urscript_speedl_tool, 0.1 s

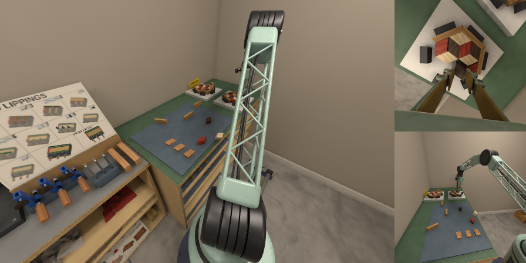R 385 513 1113, 3 99 16, 15 -16 97, 35. Base. Head -52 41. Camera 600, 0 66 75, 100 0 0

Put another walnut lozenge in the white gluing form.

speedl(in_tool([0.016, 0.008, 0.019, 0.00, 0.00, 0.00]), a=5)
rq_move(212)
set_base([0.000, 0.000, 0.00])
set_head([0.00, 0.00])
